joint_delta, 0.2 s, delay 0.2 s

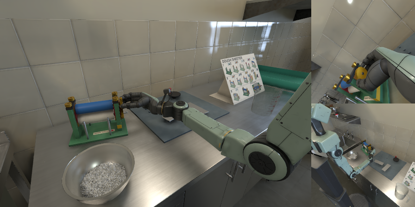R joints 19 5 86 87 -35 3, 712 -29 142, 61 80 -1, 80 -61 0, 44, tips 19 25 148, 28 88 150, 5 89 150, -16 80 145. Torso joints 750. Base. Camera 209 378 448, 55 -71 -45, -79 -61 -2

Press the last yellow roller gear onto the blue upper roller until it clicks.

R501500500499499503508t500494500i500506500m501506500r500507500 B500500500
